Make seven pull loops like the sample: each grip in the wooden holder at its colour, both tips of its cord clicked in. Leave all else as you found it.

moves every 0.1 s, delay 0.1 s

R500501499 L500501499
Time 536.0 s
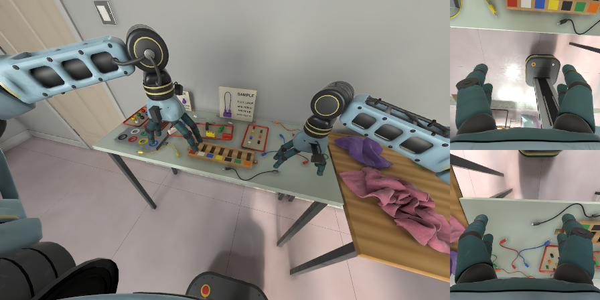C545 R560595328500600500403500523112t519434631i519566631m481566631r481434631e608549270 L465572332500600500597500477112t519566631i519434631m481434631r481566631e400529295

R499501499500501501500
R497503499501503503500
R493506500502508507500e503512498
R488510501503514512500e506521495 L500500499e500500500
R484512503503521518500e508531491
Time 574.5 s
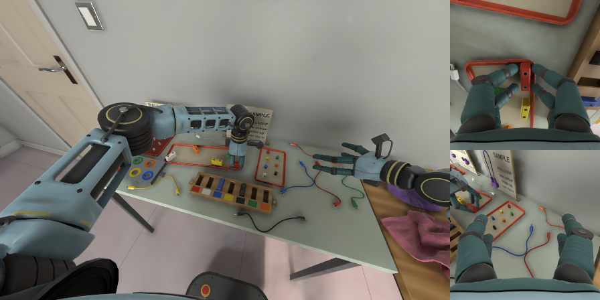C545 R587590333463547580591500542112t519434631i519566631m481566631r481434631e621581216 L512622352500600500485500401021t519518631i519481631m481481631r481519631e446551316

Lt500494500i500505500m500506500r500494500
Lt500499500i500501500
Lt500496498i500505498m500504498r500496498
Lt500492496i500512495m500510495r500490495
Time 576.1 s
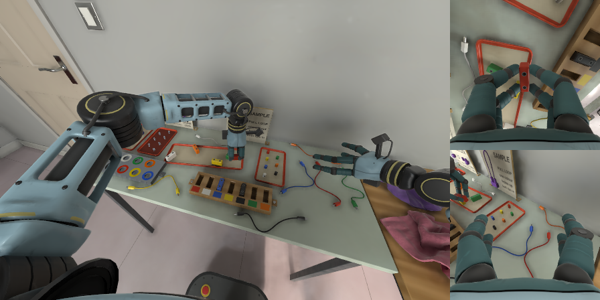C545 R587590333463547580591500542112t519434631i519566631m481566631r481434631e621581216 L509609350500600500510500401011t519512631i519485631m481486631r481513631e441544315

L481496490500476500500
L480498490500475500500
L479499489499475500500
L479500489499475500500
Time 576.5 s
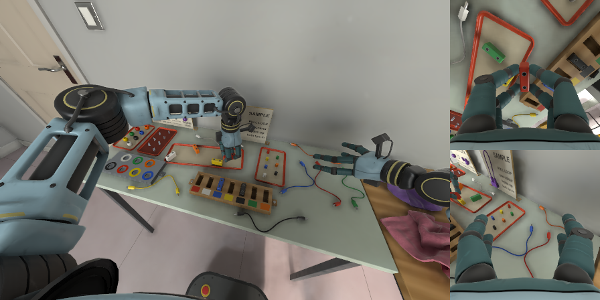C546 R587589332463547580591500541112t519434631i519566631m481566631r481434631e620580214 L503605347500600501536501407011t519512631i519485631m481486631r481513631e434540314

L479501488499476500500
L478501488500476500500
L478501488500476500500
L478501488500476500500
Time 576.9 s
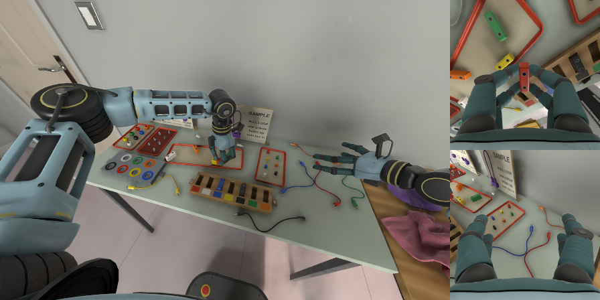C546 R587589332463547580591500541112t519434631i519566631m481566631r481434631e621580214 L496605343500600500561500421011t519512631i519485631m481486631r481513631e427539312

L478501487500476500500
L477501487500475500500
L477502486499475500500
L476503486499475500500
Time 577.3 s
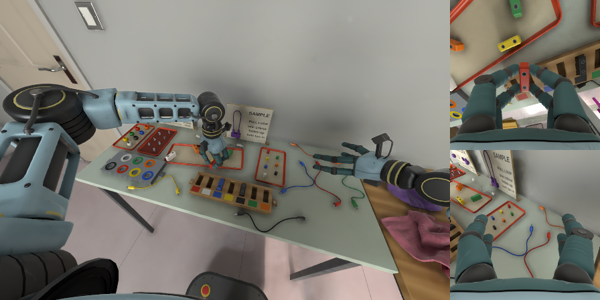C546 R587589332463547580591500541112t519434631i519566631m481566631r481434631e621580214 L489605339500600501580500440011t519512631i519485631m481486631r481513631e419538309

L475507485499477500500
L473512483500479500500
L475517483500484501500e479503489
L480519485500490501500e483503491
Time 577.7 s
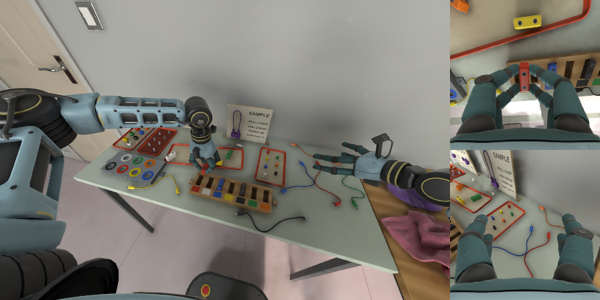C546 R587589332463547580591500541112t519434631i519566631m481566631r481434631e621580214 L481607335501600500593500464011t519512631i519485631m481486631r481513631e411539306

L487515490
L493510494
hold
hold
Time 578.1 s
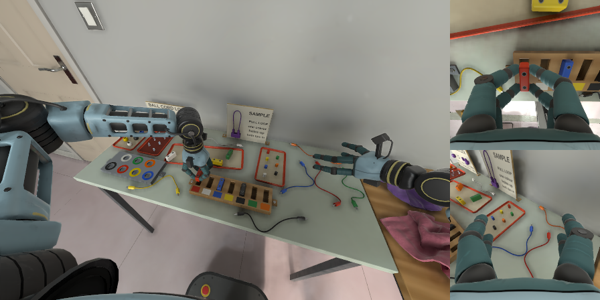C546 R587589332463547580591500541112t519434631i519566631m481566631r481434631e621580214 L476612331500600500596500473011t519512631i519485631m481486631r481513631e406540304

hold
hold
L500505499499501500500
L500510499499502501500t500491496
L500515499
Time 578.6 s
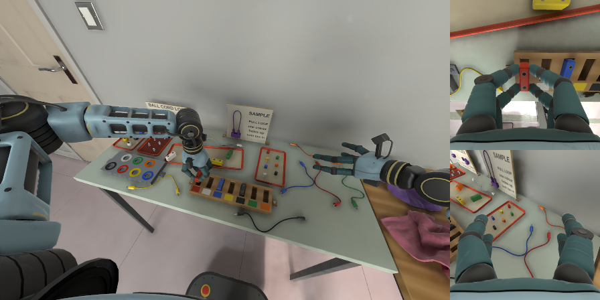C546 R587589332463547580591500541112t519434631i519566631m481566631r481434631e621580214 L476613331500600500596500472011t519512631i519485631m481486631r481513631e406540304

L499516499
L499514499
L499511499
L500507499
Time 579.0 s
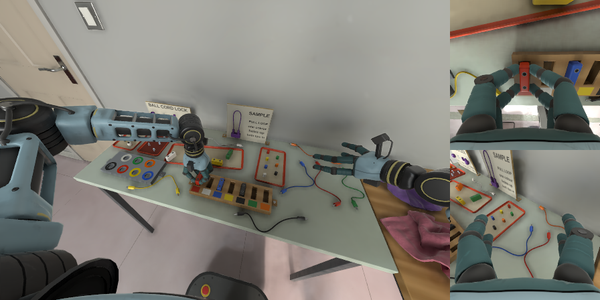C546 R587589332463547580591500541112t519434631i519566631m481566631r481434631e621580214 L475617331499600499596501471011t519512631i519486631m481486631r481513631e407542305

hold
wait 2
Lt500495499i500509497m500508497r500492497
Lt500501500i500501500m500501500r500501500
Lt500502500i500498500m500498500r500502500
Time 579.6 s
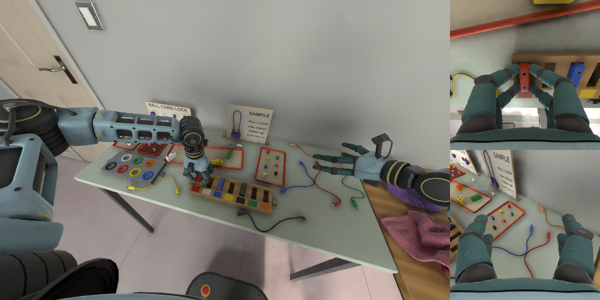C546 R587589332463547580591500541112t519434631i519566631m481566631r481434631e621580214 L476618331499600500596501471011t519512631i519485631m481486631r481513631e408542305

Lt500504500i500496500m500496500r500504500
L499503499t500506500i500494500m500494500r500506500
Lt500507500i500493500m500494500r500507500
Lt500508500i500493500m500494500r500507500
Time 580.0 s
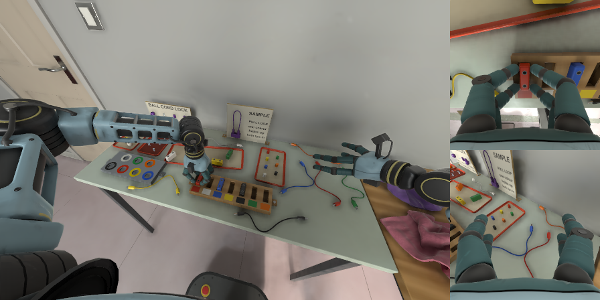C546 R587589332463547580591500541112t519434631i519566631m481566631r481434631e621580214 L476618331499600500596501471018t519517630i519482631m481482631r481517630e408542305

Lt500506501i500494500m500495500r500506501
L499500499t500505501
L500495499t500500501i500504499m500504499r500498500
L496486502500501500500t500495499i500512498m500512497r500491498
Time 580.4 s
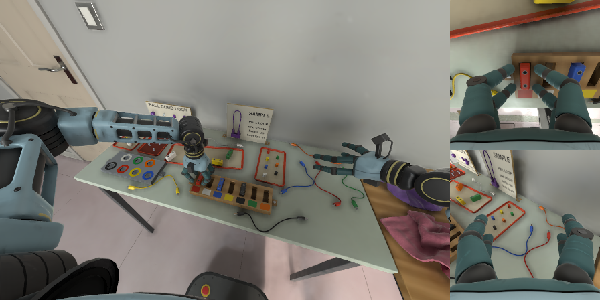C546 R587589332463547580591500541112t519434631i519566631m481566631r481434631e621580214 L475618331499600499596501471030t519522631i519476631m481477631r481522631e407542305

L489474509500504500500t500489497i500517495m500517495r500484495
L478471518500506500500t500490497i500515495m500515495r500485495
L468476527500509500500t500504501i500494502m500493502r500506502
L460486534500510500500m500488504
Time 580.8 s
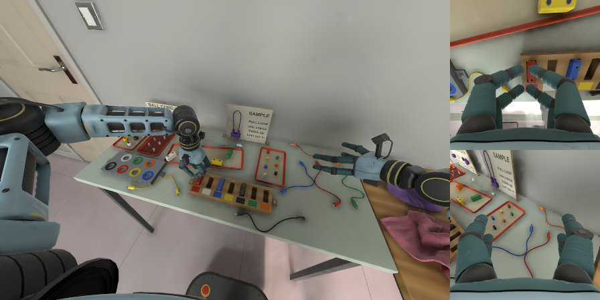C546 R587589332463547580591500541112t519434631i519566631m481566631r481434631e621580214 L471611334499600499594501467005t519513628i519492627m481493627r481508627e405541303

L457494537500511500500e485502489
L455498538501511500500e488502491
L455500538501511500500
L455501538501510500500
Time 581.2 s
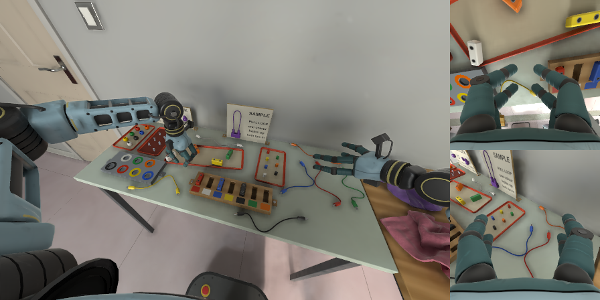C546 R587589332463547580591500541112t519434631i519566631m481566631r481434631e621580214 L458608347500600499590500455024t519521631i519480631m481480631r481520631e400541299

L455502537501510500500
L458504534501510500500
L465505528501508500500
L476506519501506500500
